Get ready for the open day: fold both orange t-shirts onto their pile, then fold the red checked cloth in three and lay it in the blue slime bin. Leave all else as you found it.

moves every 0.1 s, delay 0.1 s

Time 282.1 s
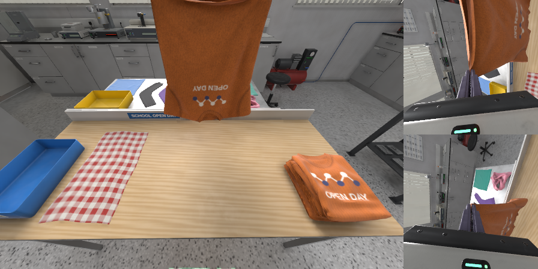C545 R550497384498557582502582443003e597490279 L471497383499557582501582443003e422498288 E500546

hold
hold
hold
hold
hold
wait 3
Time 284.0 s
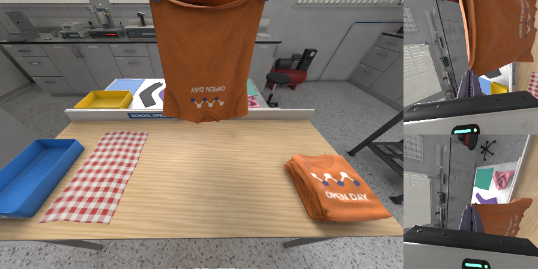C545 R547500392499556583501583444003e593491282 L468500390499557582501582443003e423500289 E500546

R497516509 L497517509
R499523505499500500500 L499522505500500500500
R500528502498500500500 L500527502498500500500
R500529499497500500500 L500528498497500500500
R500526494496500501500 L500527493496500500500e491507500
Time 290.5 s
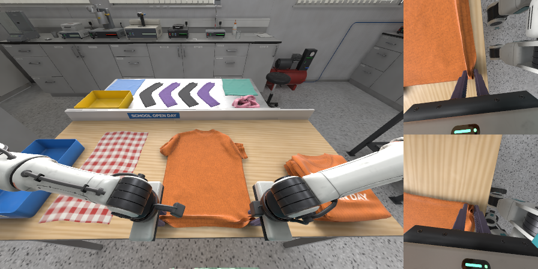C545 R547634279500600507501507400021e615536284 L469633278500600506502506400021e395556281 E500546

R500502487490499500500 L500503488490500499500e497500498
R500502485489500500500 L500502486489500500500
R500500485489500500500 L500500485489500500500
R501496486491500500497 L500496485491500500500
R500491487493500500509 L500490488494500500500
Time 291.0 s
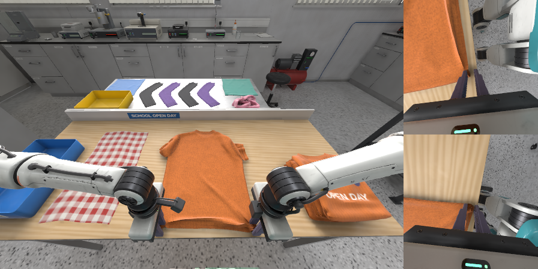C545 R547634272501599488502488401021e614535285 L469634270500599487502487401021e395556281 E500546

R500487492496500500490 L500487494
R500485498499500500503 L499486499499500500500
R500486501 L500486501
R500487502 L500487502
R500488502 L500488502
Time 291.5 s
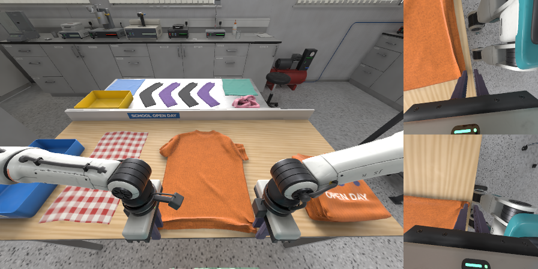C545 R547627270500599483502483401018e616531283 L469627268501598483501483402021e394553281 E500546

R500490502 L500490503
R500494502 L500495502
hold
hold
L500500500
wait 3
Re504512497
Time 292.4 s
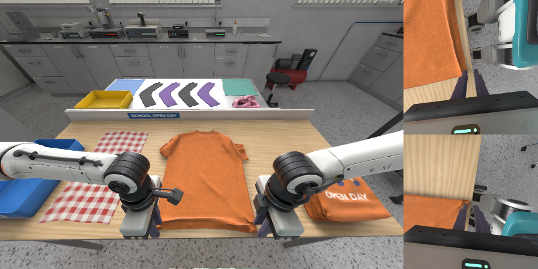C545 R547623270500599483502483401021e617529282 L469623269501598483501483402021e394551281 E500546

Re507524495
Re507525493 Le500500500
R500500501e507529492
Re506526492
R499500501500501500510e504520494 L499499501500501500518
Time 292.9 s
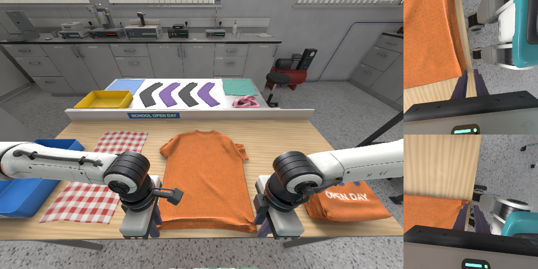C545 R547623270500599483502483401021e620539280 L469623269501598483501483402021e394551281 E500546

R494499502500504499500e496511503 L497497506501502500500
R489498504500506499500 L495495512501504500500
R486497506501508499500 L493493516501505500500
R485496507501509499500 L493492517502505499500
R483496507501510498500 L493492518502506499500
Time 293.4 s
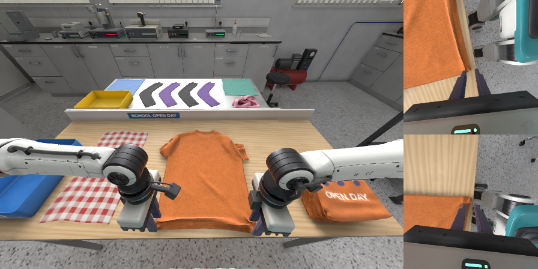C545 R543622272500599484493484402031e617545281 L467621274500599484496484401037e392548281 E500546

R481496507501511498500 L492493520502507500500
R479496508500511499500 L491493521502507500500
R478496508500512499500 L491492523503507499500
R477496507501513498500 L491492525503508499500
R476497507502514498500 L491493526503509500500
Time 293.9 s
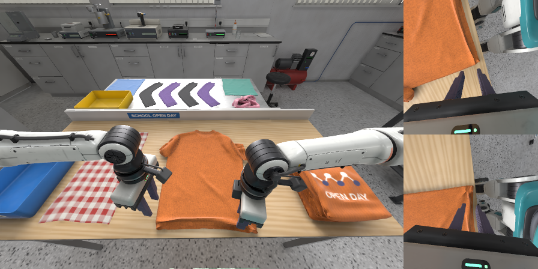C545 R532620276500599484472485405031e607546290 L462617285499599488483488402039e389544278 E500546

R475498507501515498500 L492493527503509500500e497492499
R474498506501515499500 L492494528503509499500e498491499
R473498505501515499500 L492495529503509499500
R472498504501515498500 L493495530504509499500
R472499502501515498500 L494496530504509499500
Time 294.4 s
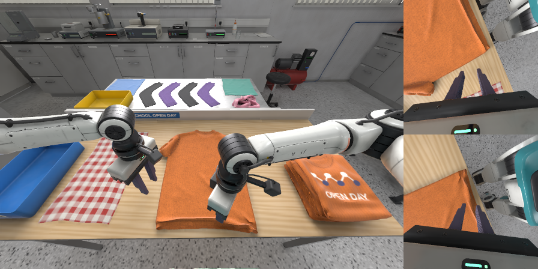C545 R518619279500599486446488417031e592546297 L457613300499600493466494406039e388541278 E500546

R472500501501516498500 L495498531504510499500
R472500501501516498500e471497508 L497499531504510500500
R472500501501516497500e469497507 L498500531503510500500
R472501500501516497500e468503504 L498500531503511499500
R472503499501516498500e469505502 L498501530503511499500
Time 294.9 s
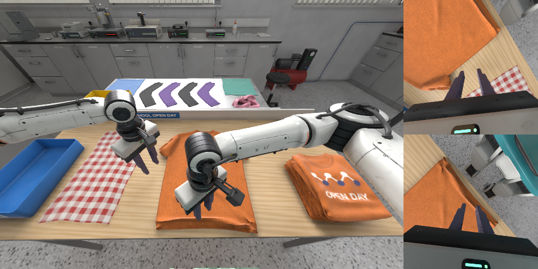C545 R502618280501599488423493437031e575546302 L455612317500600500449499414039e390540280 E500546

R473503499501515498500 L499503529503511499500
R474503498501514498500 L499504529503511499500
R474503497501514498500 L499503529503511500500
R475504497500514498500 L500504528503510500500
R477505497500513498500 L499505526502509499500
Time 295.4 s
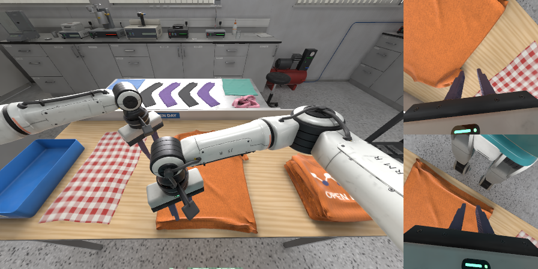C545 R487620279503599488407499462031e558549302 L454614334502600504431504427039e395541284 E500546

R478505497501512498500 L499506525502509499500
R479505497501512498500 L500506523503509499500
R480505496501511499500 L500505522503508500500
R482504496500510499500 L500505520502507500500e510498507
R484504496500509499500 L500505519502507500500e509498506
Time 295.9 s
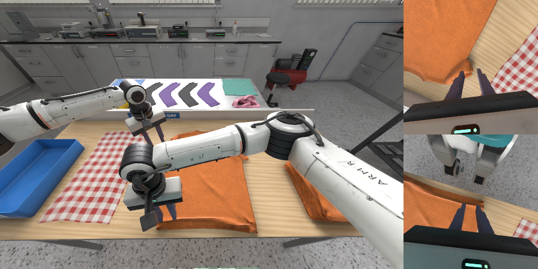C545 R475623277505599488401503485031e545551299 L453617347504600507420507440039e400543288 E500546

R485504497501508499500 L499505517502506500500
R487503497501507499500 L499505514501505499500
R493502498
L500500502
hold
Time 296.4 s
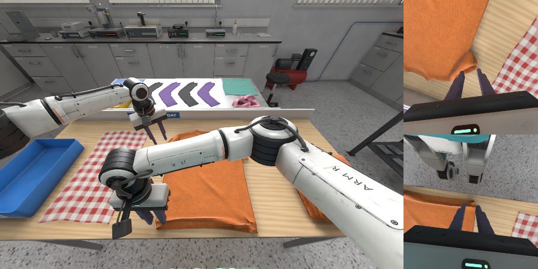C545 R468624275506599488400506499031e538551297 L453619355505600508414509449039e404543290 E500546

hold
R499502500 L499503501500504501492
R498504499501500500500 L497507503500509501500
R498505499 L497509503500512500500
R497506499502500500500 L497510503500514500500
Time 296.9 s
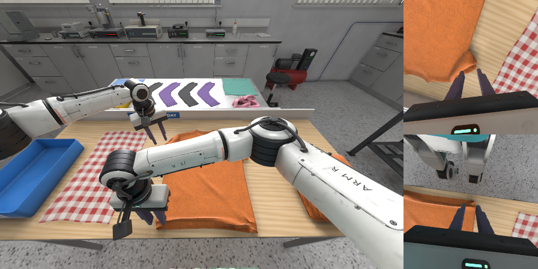C545 R468625275505599489400505499031e537552297 L452620356505600508411508455039e405544290 E500546

R497508499502500500500 L497512503500515501500
R498509499502500500500 L497513504499517501500
R499509499502500500500 L498513503499518500500
R500509500 L498514502500517500500
R500509500 L499514501500512501497
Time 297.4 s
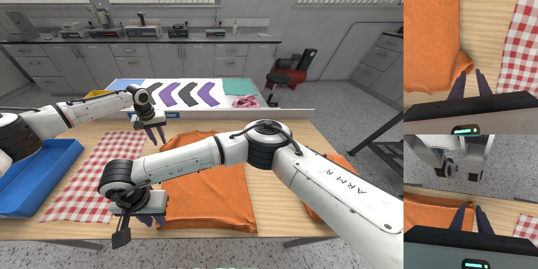C545 R466630274505600492400505499031e536553296 L451627358506600505402507484031e407547291 E500546

R500509500 L500513500500507501500
R500508500 L500512500500504500500
R500507500 L499511500
R500506500 L500510500501501500500
R500505500e501507498 L500508500
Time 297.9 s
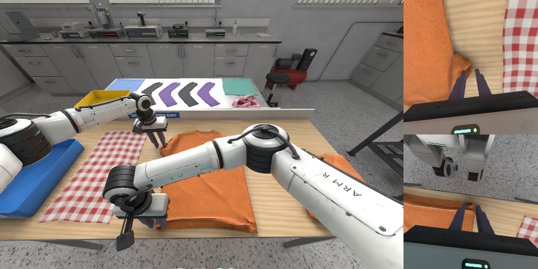C545 R466634274505600492400505499031e535555295 L450634358507600504400507497028e409551292 E500546

R500503500e501507498 L500504500500501500500
hold
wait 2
L500501500
R500502500
R500504500 L500502500
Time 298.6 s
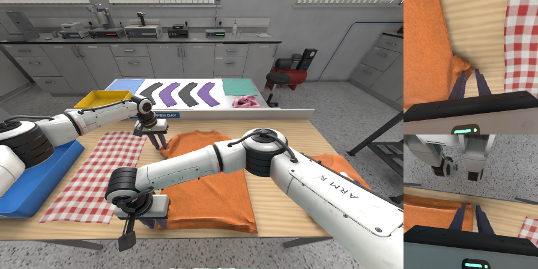C545 R466636274505600492400505499031e536558294 L451636358507600504400507499028e410552292 E500546

R500504500
R500505500
L500502500
R501504500 L500503501
hold
hold
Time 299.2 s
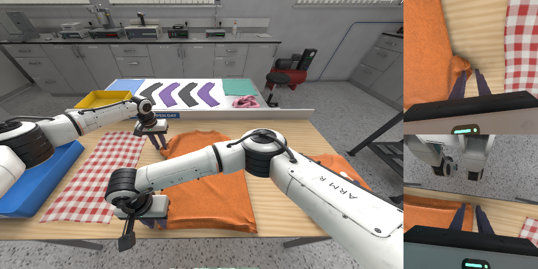C545 R466636274506600493400506499031e535558294 L450636358507600504400507499028e410552292 E500546

R500504500500500500495 L500502500500500500495
hold
R500503500
R500503500499500501495 L500502500500500501495
hold
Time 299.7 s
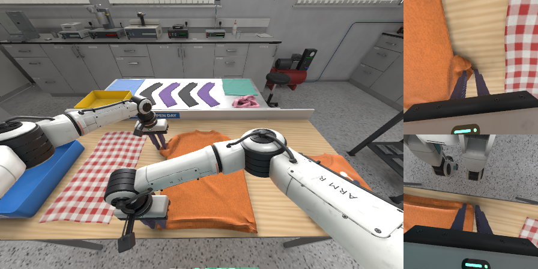C545 R466636274506600493400506499022e535558294 L451636358507600504400507499020e410552292 E500546

R499503500500500501495 L499503500500500500495
hold
R499503500500500500495 L498503500500500501495
hold
R500504500499500501496 L498503500500500500497
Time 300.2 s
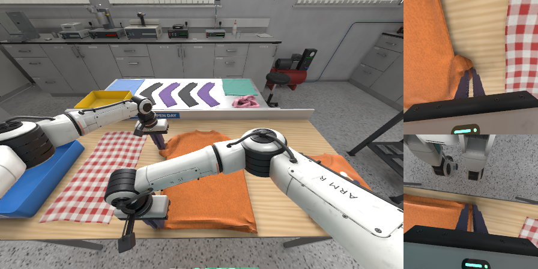C545 R466636274506600493400506499013e535558294 L451636358507600504400507499010e410552292 E500546

hold
R499504500499499500497 L498503500500499501497
hold
R500504500500500500497
hold
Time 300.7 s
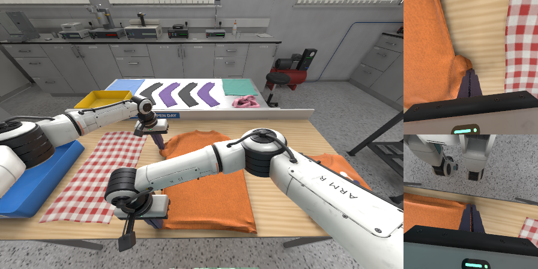C545 R466636275506600493400506498002e535558294 L451636358507600505400507498003e410552292 E500546

hold
L498504500499500500505
R500503500
R500503500499500501505 L498503499
hold
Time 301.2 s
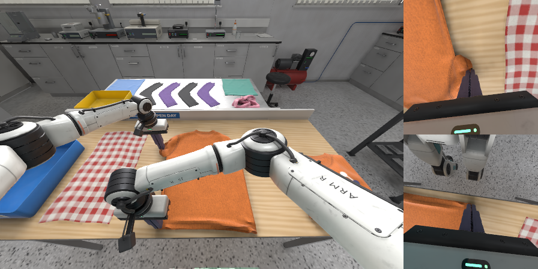C545 R466636275505600493400505498002e535558295 L451636358507600504400507498003e410552292 E500546

R500504500500500500500
hold
hold
hold
hold
R500502499499500500500 L495499501501503500500
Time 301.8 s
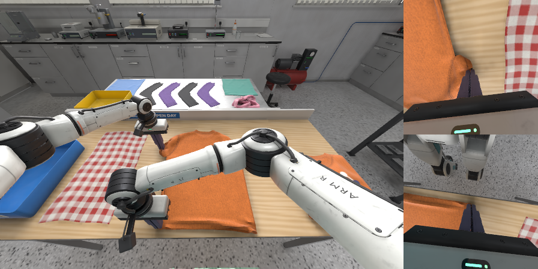C545 R466636275505600493400505498003e535558295 L451636358507600504400507498003e410552292 E500546

R500500499 L491495502501506500500
R500498499498500500500 L490491504501508499500
R500495498 L491486505501508498500
R501494498499500501500 L494483505502508498500
R501494499499500502500 L497483504503508497500
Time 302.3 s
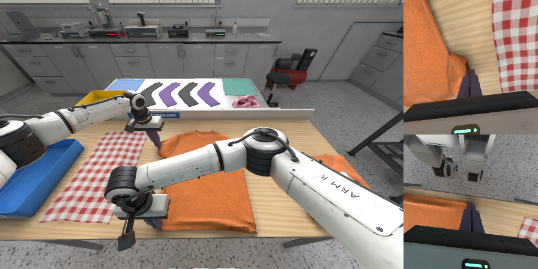C545 R466634274505599491400505498002e536557295 L447631360510599505401509511003e407551290 E500546

R501494500498500502500 L498483504503507497500
R502494499498500502500 L499483504502506497500
R503495499499500502500 L499485503502505497500
R502497500500500502500 L500488502502504497500
R501498500 L501493501
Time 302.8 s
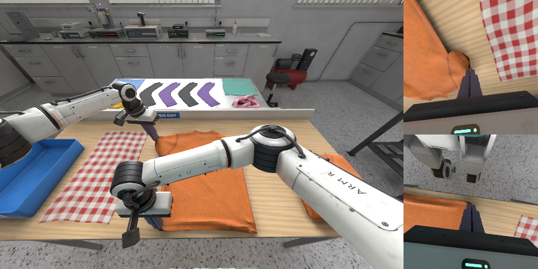C545 R468631273501599489400501498002e540557296 L446622362516598509404513523003e403548289 E500546

L500499500500501500500
hold
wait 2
L500500500
R500500500499500501500 L501499500
R502499500499500502500 L504495500501499500500
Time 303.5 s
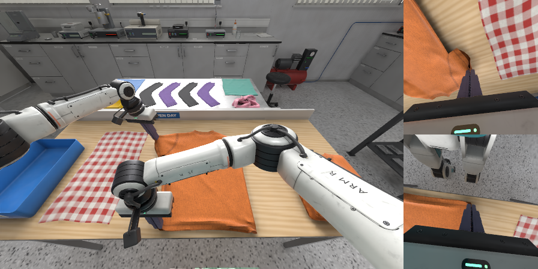C545 R468631273501599489400500498002e541557297 L446621362517598509404514525003e402547288 E500546

R503497499500500504500 L508491500502498500500
R504496500500500505500 L510489500502497501500
R505495500499500505500 L512488500502497501500
R506496500499500506500 L514487500502497500500e502490503
R506496500499500506500 L516487499502497500500
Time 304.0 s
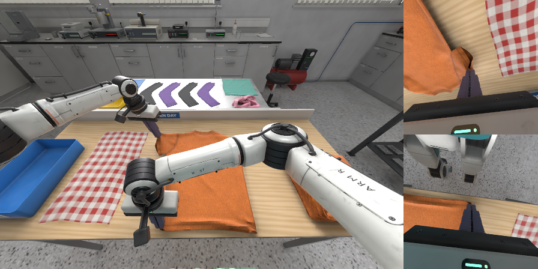C545 R470629273493599488400493498002e547557298 L450616362515598513403512521003e402545289 E500546

R507495499499500506500 L518487499502496501500
R507495499499500507500 L520487499503496501500
R508496500500500508500 L523487500504495502500
R510496499500500510500 L526489500505493503500
R511496499500500511500 L529491499505492504500
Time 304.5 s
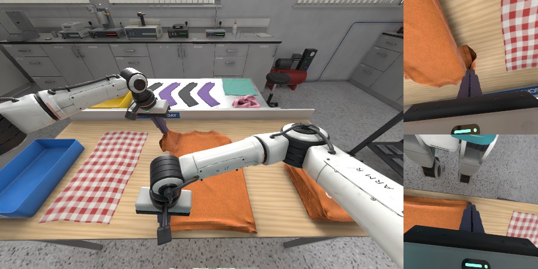C545 R474627273480597487402480498002e560558300 L461609361512597519401509514003e405541291 E500546

R511497500499500511500 L531492499505492504500
R511499500499500511500 L533495499506493504500
R512500500500500512500 L534499500506492504500
R512501500500500512500 L535503500506492504500
R512501499500500512500 L535507500507492503500
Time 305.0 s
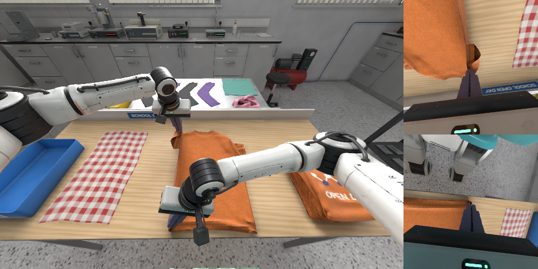C545 R480625273459590487409459499002e581563296 L478606361501595530400501499003e417539297 E500546

R511503499500500512500 L533511500508492503500e535503508
R511504500500500511500 L532514500507492503500e537503506
R510505500500500511500 L530517500507492502500
R509506500500500511500 L527519500506493502500
R508506500500500509500 L523520500505494501500
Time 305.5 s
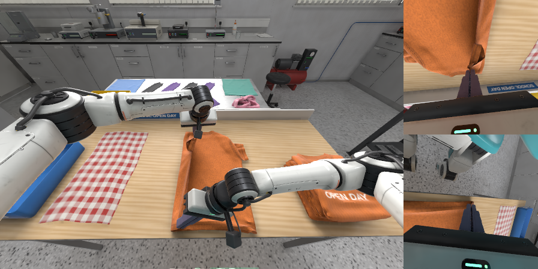C545 R486628273440579487420440499002e601568286 L496613362489590541402496483003e437541301 E500546

R507506500500500508500 L520520500505495500500
R505506500500500507500 L517520500504496500500
R504506500500500506500 L515519500503497500500
R504506500499500505500 L513518500503497500500
R504505500499500505500 L511518500503497500500
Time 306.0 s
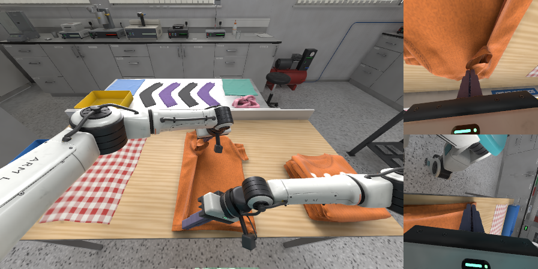C545 R489631273429569487430428499002e611570277 L507624362484587547404496474003e452549300 E500546

R504504500500500505500e507498495 L509517500503497500500
R503504500501500504500 L508514500502498500500
L505508500501499500500
R500501500500500501500
hold
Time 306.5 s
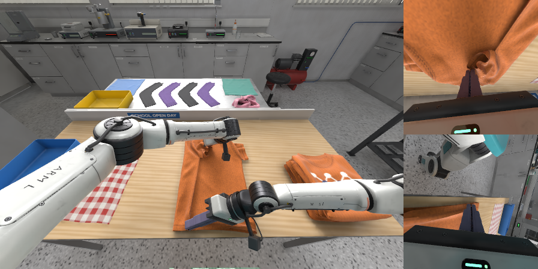C545 R491632273424564486436423499002e614569275 L512631362481585549405497469003e459554297 E500546

hold
hold
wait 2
L504500501501500499500
L507499502
L509499503501500499500
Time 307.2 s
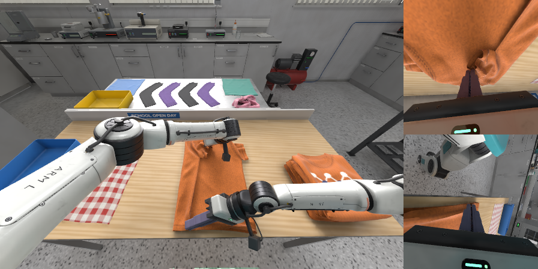C545 R491633273424563486436423499002e614569275 L513631362482585550405498469003e460554297 E500546

L508499503502500498500
hold
R500500500 L501500501
hold
hold
